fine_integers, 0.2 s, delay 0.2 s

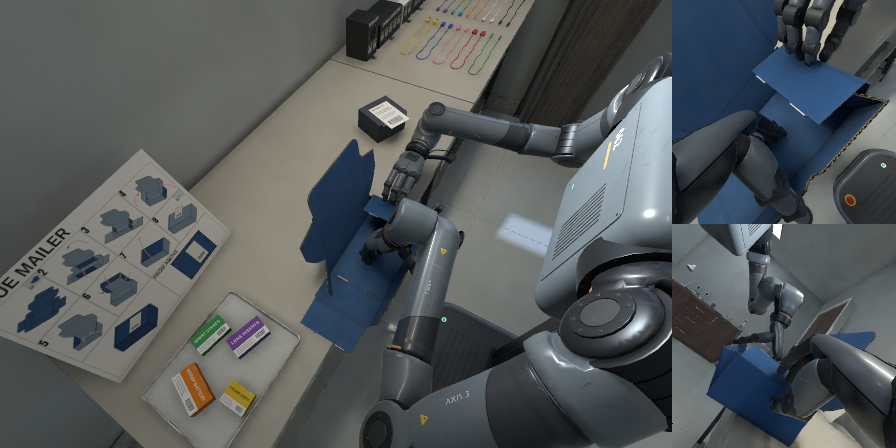R 422 -101 874, 0 72 -69, -1 69 72, 28, tips 17 24 123, 26 70 125, 6 67 124, -15 70 121. L 364 47 837, -37 8 -93, -91 18 38, 96, tips 17 16 120, 28 -99 125, 6 -98 124, -17 -102 121. Base. Camera 271 418 1565, 31 -45 -84, -85 -52 -4
42168,-10060,87429,-210,28878,12339,2780,1657,2426,12337,2559,6963,12454,560,6748,12438,-1462,6976,12107,36362,4674,83682,18221,-22160,-4383,9600,1663,1647,12039,2838,-9948,12550,560,-9847,12392,-1749,-10156,12127,0,0,0

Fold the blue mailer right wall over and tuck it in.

42190,-10215,86702,-190,29085,12110,2294,1665,2420,12336,2550,6970,12452,560,5764,12073,-1426,6933,12103,36444,4790,82324,17997,-21940,-4751,7597,1670,-175,12539,2829,-10013,12532,560,-9824,12538,-1673,-9724,12131,-3,0,-1
